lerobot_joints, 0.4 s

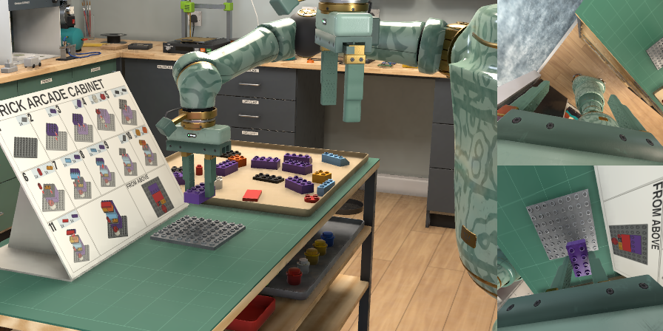R joints 106 30 -109 72 -106 92 -44, 592 -214 70, -2 0 -100, 83 -56 -2, 30. L joints 142 44 -110 104 160 -116 94, 447 217 306, 0 0 -100, 0 -100 0, 110. Torso joints 289. Base. Camera 725 1259 499, -15 -96 -25, -99 15 1
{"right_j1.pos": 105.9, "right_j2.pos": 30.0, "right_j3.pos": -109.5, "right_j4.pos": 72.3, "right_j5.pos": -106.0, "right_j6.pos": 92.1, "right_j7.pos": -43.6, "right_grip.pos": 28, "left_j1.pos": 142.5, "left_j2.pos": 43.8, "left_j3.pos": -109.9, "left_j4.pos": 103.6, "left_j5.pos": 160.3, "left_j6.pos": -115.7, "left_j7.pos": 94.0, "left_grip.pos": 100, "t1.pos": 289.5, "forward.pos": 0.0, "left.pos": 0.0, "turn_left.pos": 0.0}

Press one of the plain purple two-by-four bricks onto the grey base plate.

{"right_j1.pos": 102.2, "right_j2.pos": 20.6, "right_j3.pos": -108.9, "right_j4.pos": 58.9, "right_j5.pos": -104.9, "right_j6.pos": 91.4, "right_j7.pos": -47.9, "right_grip.pos": 0, "left_j1.pos": 142.5, "left_j2.pos": 43.8, "left_j3.pos": -109.9, "left_j4.pos": 103.6, "left_j5.pos": 160.3, "left_j6.pos": -115.7, "left_j7.pos": 94.0, "left_grip.pos": 100, "t1.pos": 289.5, "forward.pos": 0.2, "left.pos": 0.2, "turn_left.pos": 0.0}
